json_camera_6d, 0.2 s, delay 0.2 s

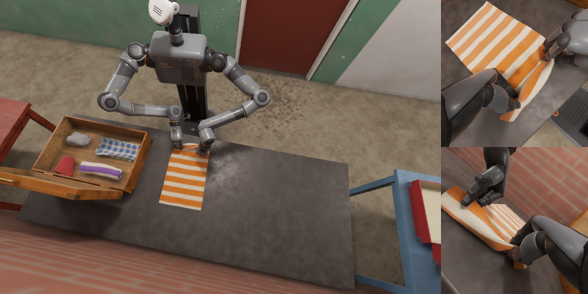R -253 -5 1311, 2 71 70, 10 70 -71, 1, tips 15 35 124, 24 52 125, 6 53 127, -13 48 121. L -113 2 1296, 5 -18 98, 37 -91 -19, 0, tips 16 -40 124, 24 -51 125, 6 -52 126, -13 -48 121. Base. Camera 1999, 3 -39 -92
{"right": {"position": [-0.253, -0.005, 1.311], "rotation": [0.995, -0.083, 0.056, 0.098, 0.698, -0.709], "gripper": 0.001, "thumb": [0.015, 0.035, 0.124], "index": [0.024, 0.052, 0.125], "middle": [0.006, 0.053, 0.127], "ring": [-0.013, 0.048, 0.121]}, "left": {"position": [-0.113, 0.002, 1.296], "rotation": [-0.927, -0.374, -0.018, 0.371, -0.910, -0.185], "gripper": 0.000, "thumb": [0.016, -0.040, 0.124], "index": [0.024, -0.051, 0.125], "middle": [0.006, -0.052, 0.126], "ring": [-0.013, -0.048, 0.121]}, "base": [0.000, 0.000, 0.000]}

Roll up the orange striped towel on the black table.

{"right": {"position": [-0.253, -0.002, 1.314], "rotation": [0.995, -0.083, 0.056, 0.098, 0.698, -0.709], "gripper": 0.000, "thumb": [0.023, 0.079, 0.100], "index": [0.022, 0.025, 0.112], "middle": [0.006, 0.036, 0.117], "ring": [-0.013, 0.048, 0.121]}, "left": {"position": [-0.115, 0.016, 1.302], "rotation": [-0.933, -0.357, -0.040, 0.351, -0.882, -0.314], "gripper": 0.000, "thumb": [0.024, -0.082, 0.099], "index": [0.022, -0.024, 0.112], "middle": [0.006, -0.036, 0.117], "ring": [-0.013, -0.048, 0.121]}, "base": [0.000, 0.000, 0.000]}
